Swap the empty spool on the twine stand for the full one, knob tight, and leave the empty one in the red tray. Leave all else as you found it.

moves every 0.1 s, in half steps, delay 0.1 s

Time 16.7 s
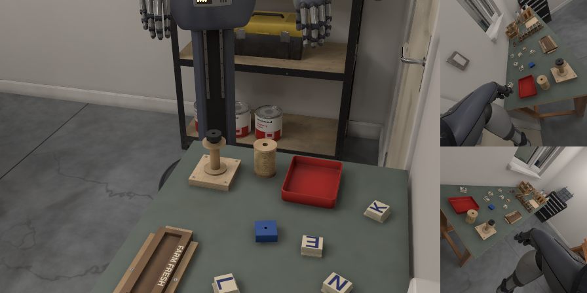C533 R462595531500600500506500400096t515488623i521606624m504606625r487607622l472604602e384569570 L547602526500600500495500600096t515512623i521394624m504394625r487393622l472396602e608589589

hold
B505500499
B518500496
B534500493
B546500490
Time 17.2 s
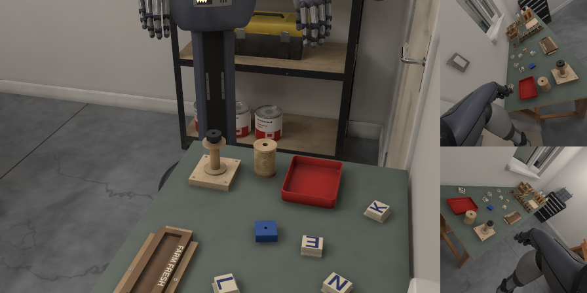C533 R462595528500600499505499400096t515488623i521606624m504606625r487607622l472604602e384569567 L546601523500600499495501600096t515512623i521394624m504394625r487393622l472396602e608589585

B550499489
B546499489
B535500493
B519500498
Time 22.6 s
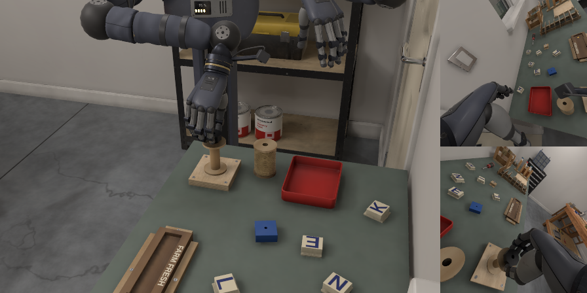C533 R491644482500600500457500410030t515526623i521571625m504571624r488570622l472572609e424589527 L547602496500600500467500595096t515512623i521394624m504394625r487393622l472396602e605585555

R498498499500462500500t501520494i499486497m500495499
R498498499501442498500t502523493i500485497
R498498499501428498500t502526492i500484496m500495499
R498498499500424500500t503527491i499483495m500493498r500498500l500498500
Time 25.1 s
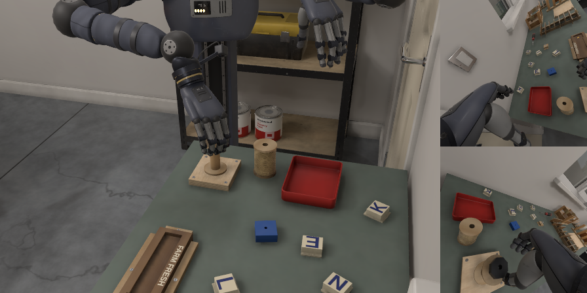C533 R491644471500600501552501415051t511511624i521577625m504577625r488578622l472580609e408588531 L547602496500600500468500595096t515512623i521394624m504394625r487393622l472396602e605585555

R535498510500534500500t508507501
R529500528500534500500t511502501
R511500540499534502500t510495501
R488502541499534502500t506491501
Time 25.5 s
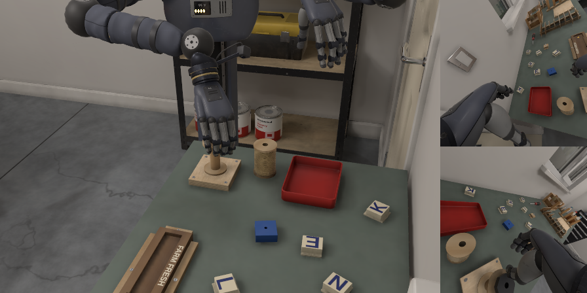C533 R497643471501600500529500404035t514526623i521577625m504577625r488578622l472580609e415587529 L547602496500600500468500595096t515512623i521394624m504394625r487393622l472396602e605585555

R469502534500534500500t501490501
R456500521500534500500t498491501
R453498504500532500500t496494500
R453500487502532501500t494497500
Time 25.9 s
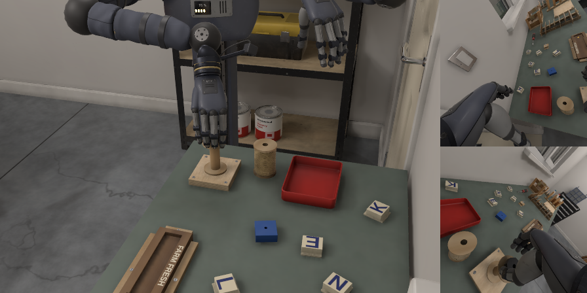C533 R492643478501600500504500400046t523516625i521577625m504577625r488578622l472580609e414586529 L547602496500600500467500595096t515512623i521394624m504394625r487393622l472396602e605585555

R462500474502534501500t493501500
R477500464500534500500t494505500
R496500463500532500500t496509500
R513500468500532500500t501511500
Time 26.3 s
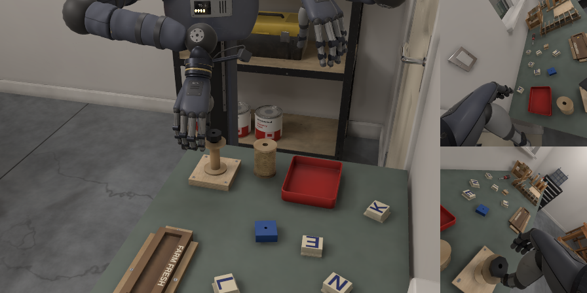C533 R484643474501600500479500402054t513507625i521577625m504577625r488578622l472580609e414586529 L547602496500600500468500595096t515512623i521394624m504394625r487393622l472396602e605585555

R530498482500534500500t505510500
R540500499500534500500t509506500
R538500519500532500500t509499500
R528502537500532500500t508493501
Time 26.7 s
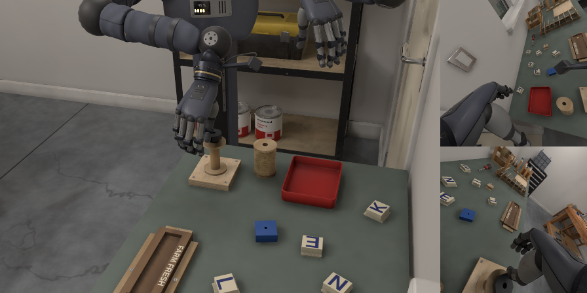C533 R487643469501600500455500411036t511526623i521577625m504577625r488578622l472580609e425587527 L547602496500600500468500595096t515512623i521394624m504394625r487393622l472396602e605585555

R508502547502534501500t504488502
R490502549502534501500t498486502e510514500
R471502541502532501500t494488501e496512499
R459502527502532501500t493493500e486498500
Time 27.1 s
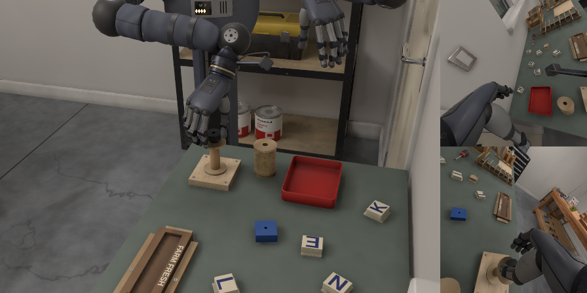C533 R490643478500600500434500425044t524518624i521577625m504577625r488578622l472580609e431588527 L548602496500600500467500595096t515512623i521394624m504394625r487393622l472396602e605585555

R454500509500532500500t492499500e486482500
R456500493500532500500t493504500e491478499
R469500478502534501500t495507500e512478501 Le502498501
R485500470503534500500t499510500e529490501
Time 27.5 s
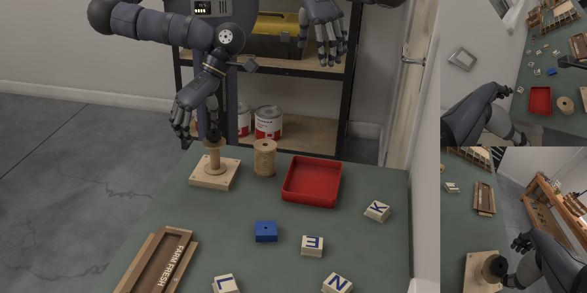C533 R481643481500600499418500443055t513507624i521577625m504577625r488578622l472580609e428586527 L547602496500600500468500595096t515512623i521394624m504394625r487393622l472396602e605585555

R506500467501534498500t504510500e552500500
R522500472500534500500t509507500e565502504
R537502489500534500500t510500501e573502507
R543502508500532500500t509494501
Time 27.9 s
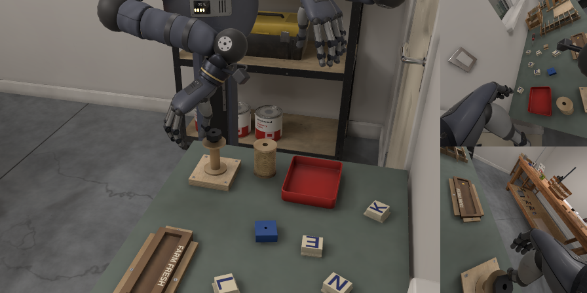C533 R479643475500600500406500466038t509524623i521577625m504577625r488578622l472580609e437584527 L547602496500600500468500595096t515512623i521394624m504394625r487393622l472396602e605585555

R542502527500532500500t506490502
R531502544501532498500t500488501
R513500551501532498500t495488501e509498501 Le501500498
R497500549501530498500t494492501e494484498 Le501500498
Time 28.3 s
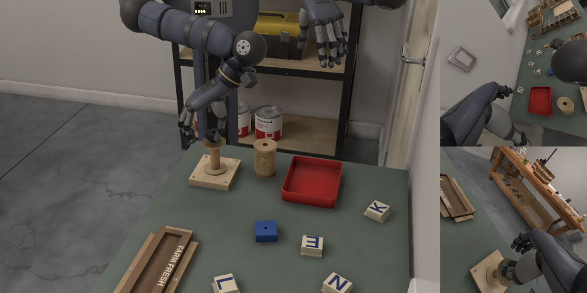C533 R487643478500600500400500491042t525519624i521577625m504577625r488578622l472580609e448586528 L547602496500600500467500595096t515512623i521394624m504394625r487393622l472396602e605585555

R493500531500518500500t493499500e491484499
R494500513502506501500t492503500
Rt492506500
Rt494507500
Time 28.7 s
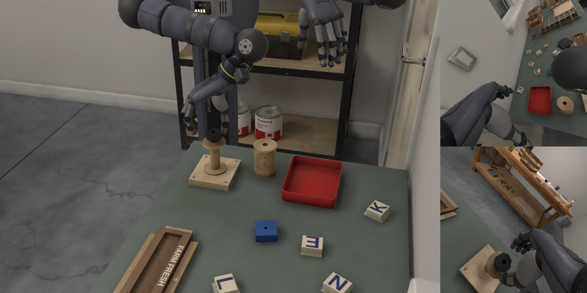C533 R486643485500600499400500505053t517508625i521577625m504577625r488578622l472580609e447584528 L547602496500600500467500595096t515512623i521394624m504394625r487393622l472396602e605586555

Rt497508499
R493500503t500507499
R480500508t502505499
R468500504t503504500
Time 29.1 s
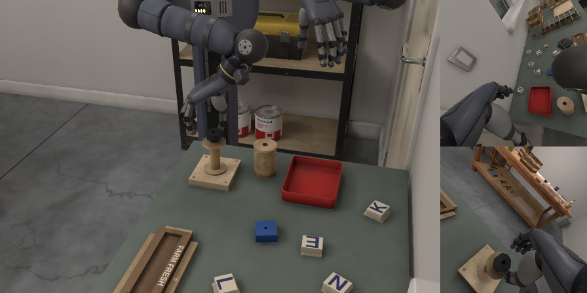C533 R486643486500600500400500505046t510515624i521577625m504577625r488578622l472580609e446584528 L547602496500600500467500595096t515512623i521394624m504394625r487393622l472396602e605586555

R461500492t504504500e466488496
R466500479t505504500e481484499
R480500466t507504501e502492501
R499500460t508501501e522506503 L501502498
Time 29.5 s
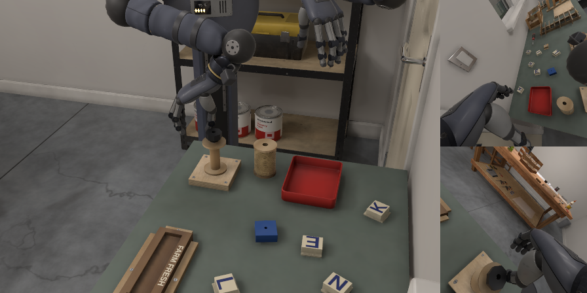C533 R479643485500600500400500505043t510519623i521577625m504577625r488578622l472580609e440581527 L547602496500600500468500595096t515512623i521394624m504394625r487393622l472396602e605585555

R519502462t508497501e544510507
R533502474t505494501
R540502492t503492501
R541502507t499490501
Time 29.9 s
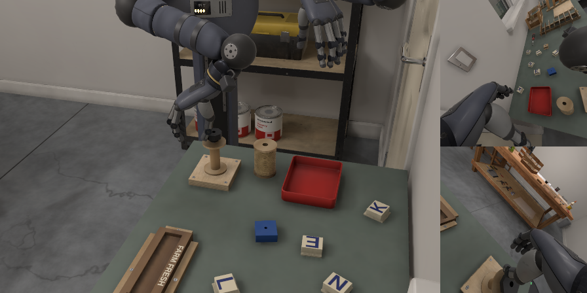C533 R480643477500600500400500506038t519524624i521577625m504577625r488578622l472580609e447583528 L547602496500600500468500595096t515512623i521394624m504394625r487393622l472396602e605586555

R534500524t496490501
R522500535t494492500
R503500541t492495500
R486498537t492500499
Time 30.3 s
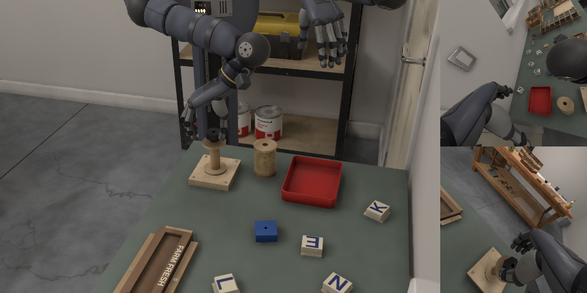C533 R487643481500600500400500506049t522512625i521577625m504577625r488578622l472580609e452583529 L547602496500600500467500595096t515512623i521394624m504394625r487393622l472396602e605586555

R472498526t492504499
R463500511501500498500t495507499
R461500492t498509500
R469500478t501509500
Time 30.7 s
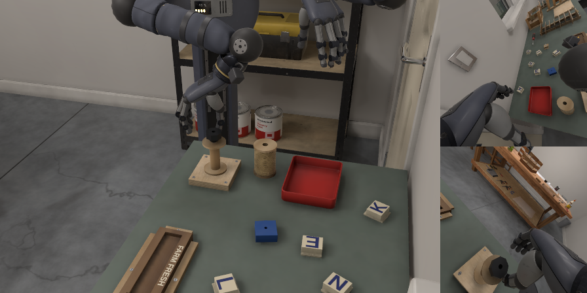C533 R483643486500600500400500505052t511509624i521577625m504577625r488578622l472580609e442582528 L547602496500600500467500595096t515512623i521394624m504394625r487393622l472396602e605586555

R483500466t505508500
R497500459t508506501
R518502461t510500501
R534504473t509496501
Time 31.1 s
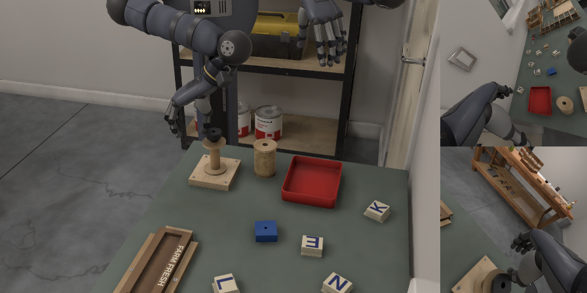C533 R478642481500600500400500505038t509523623i521577625m504577625r488578622l472580609e442582528 L547602496500600500468500595096t515512623i521394624m504394625r487393622l472396602e605585555

R543502491t506493501
R546500511t501491501
R546500525t499492501
R538500529t495494501
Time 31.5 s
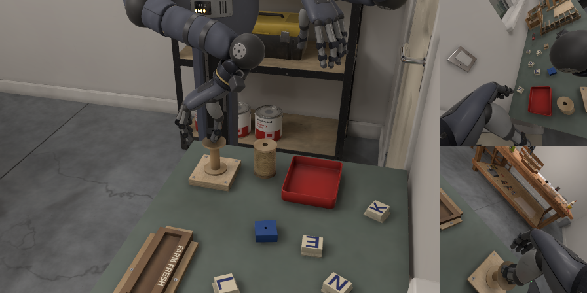C533 R485642478500600500400500506043t522519624i521577625m504577625r488578622l472580609e452583529 L547602496500600500467500595096t515512623i521394624m504394625r487393622l472396602e605586555

R520500517t496499500
Rt497502500
R500500500
Rt499507500i500493500m500494501r500493500l500493500
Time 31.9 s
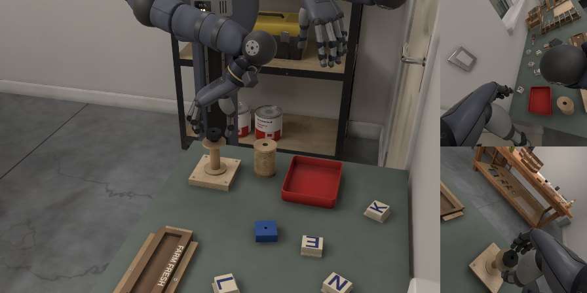C533 R490643481500600500400500505047t516514625i521577625m504577625r488578622l472580609e455583530 L547602496500600500467500595096t515512623i521394624m504394625r487393622l472396602e605585555

Rt499513500i500488500m500489501r500488500l500488500
Rt499509499i500492500m500492500r500492500l500492500
Rt500506498i500498499m500499499r500495500l501495500
Rt501509497i500496498m500501499
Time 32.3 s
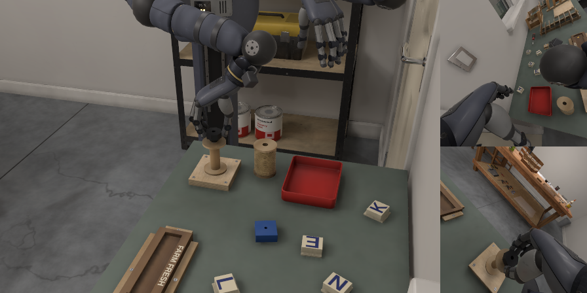C533 R490642481500600500400500505031t515523625i521570626m504568626r488568622l472570609e455583530 L547602496500600500468500595096t515512623i521394624m504394625r487393622l472396602e605585555

Rt502514497i500492498m500499499r500498500
R500500500500490500500
R499500502500466500500i500491498m500497499l500499500
R497500500500440500500i499490498r500499500e447496485
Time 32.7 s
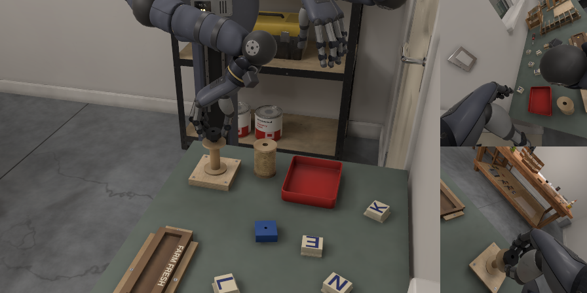C533 R491643481500600500400500503029t515526624i521571625m504569625r488566622l473568609e455583530 L547602496500600500467500595096t515512623i521394624m504394625r487393622l472396602e605586555

R498500499500418500500l500499500e424496486
R498500499498404499500
R500498500498398499500
R499500502500398500500e406488498
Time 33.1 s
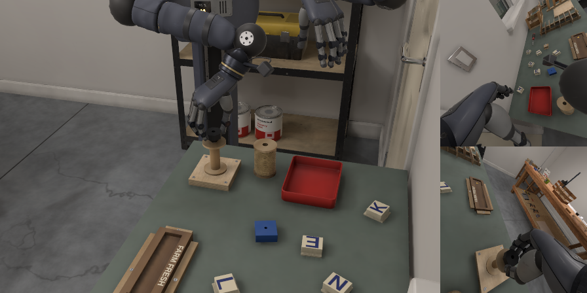C533 R491643481500600500415500448029t515525624i521570625m503568624r488565622l473567609e440581527 L547602496500600500468500595096t515512623i521394624m504394625r487393622l472396602e605586555

R500500500500398500500
R500500500500398500500
R500500500500398500500
R500500500501398498500
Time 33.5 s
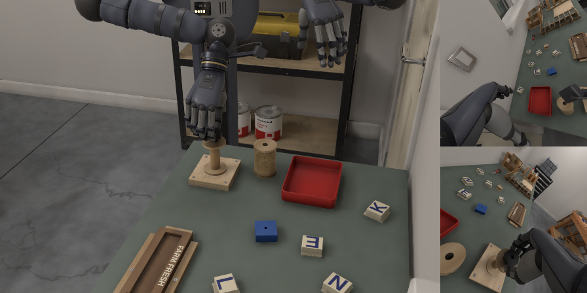C533 R490643481500600500476500403029t515525624i520570625m503568624r488565622l473567609e420578528 L547602496500600500468500595096t515512623i521394624m504394625r487393622l472396602e605586555

R500500500501398498500
R500500500501404498500e441500517
R500500500500420497500
R500498500498442499500
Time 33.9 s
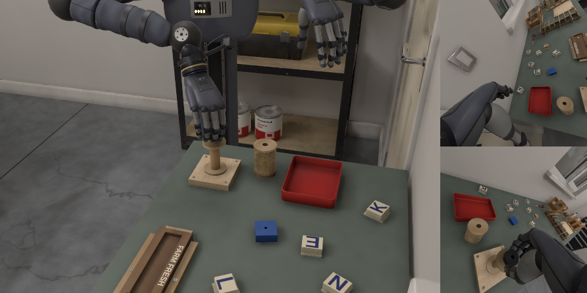C533 R490643482500600501549501413029t515525624i521570625m503568624r488565622l473567609e405578532 L547602496500600500468500595096t515512623i521394624m504394625r487393622l472396602e605586555

R500494500500472500500
R501490498
hold
R500496500
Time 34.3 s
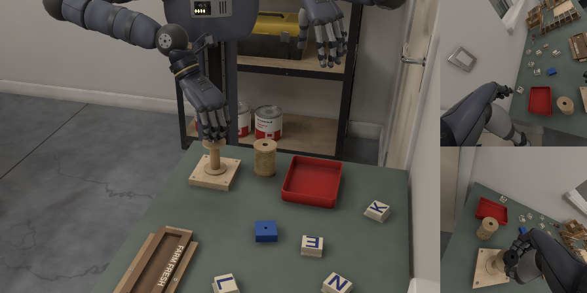C533 R490642481500600500570500429029t515525624i521570625m503568624r488565622l473567609e402578533 L547602496500600500468500595096t515512623i521394624m504394625r487393622l472396602e605586555

hold
hold
hold
R499480502 L483510496500504500500t500494501i500506501m500507500r500507500l500505503
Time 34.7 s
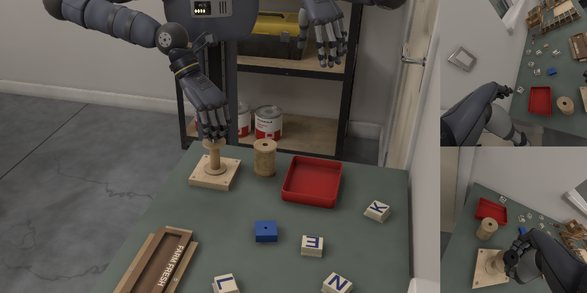C533 R490641481500600500570500428029t515525624i521570625m503568624r488565622l473567609e402578533 L547602496500600500467500595096t515512623i521394624m504394625r487393622l472396602e605586555

R493462503 L465522490500512500500t500489501i500512501m500512500r500512500l500509505
R469458510 L444536485501520498500t500488501i500514501m500512500r500512500l500509504
R439466521 L428546481500526500500t500496500i500501500m499500500r500506500l501505502e471518472
R417478527 L419552480500530500500t500490501i500503500m500502500r500506500l501504502e471522472
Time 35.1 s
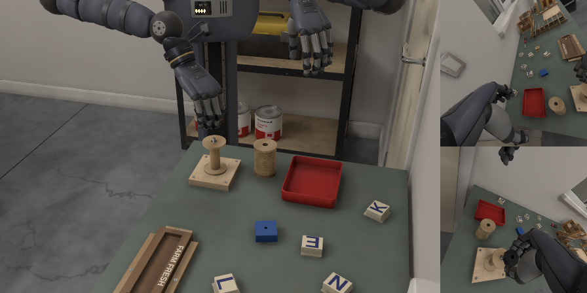C533 R486634483500600500570500428029t515525624i521570625m503568624r488565622l473567609e399575535 L539608494500600501478499598078t515500624i521408626m504406625r488406622l472405607e602588552

R408492530e418496547 L417554478498530499500t500497500m500504500r500503500e467524470
R407500532e419500553 L417554478498530499500t500497500r500503500l500502501
R410500530e424502556 L417554478499530502500t500501500i500500499m500501500r500501500
R420504527e436510553 L419556480500530503500t500488500i500506500m500503500
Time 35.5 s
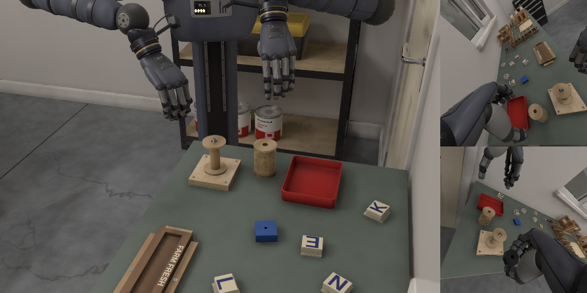C533 R466632490500600500570500428029t515525624i521570625m503568624r488565622l473567609e382574545 L520620489501600500501500600072t515496625i521409626m504409625r488410622l473408608e594592545

R433500522e451506546 L420554478499530502500t500500499i500501500m500502500
R453500518e466502535 L420554478500530500500t500494500i500505501m500503500
R470500511 L423552477500530500500t500506500i500498500m500501500
R485498504 L432546482499526502500
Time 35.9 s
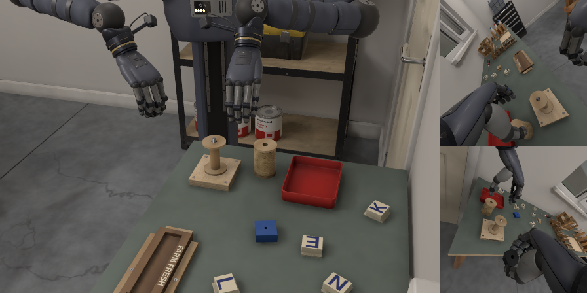C533 R454632495500600500570500428029t515525624i521570625m503568624r488565622l473567609e371576555 L502632485501600501524499597063t515491625i521413626m504411625r488410622l473408608e583598539

L443538484499522502500m500499500
L459528488499516502500
L473516493497510500500
R502500501 L488508496
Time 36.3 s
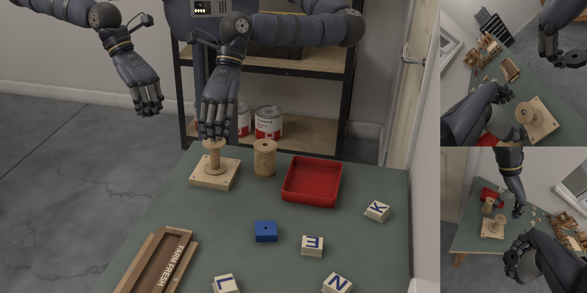C533 R452632495500600500570500428029t515525624i521570625m503568624r488565622l473567609e369576557 L491639482500600500538500593070t515496625i521411625m504410625r488410622l473408608e575603536

hold
hold
hold
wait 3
L499518502i500501500m500501500r500502500l500502501
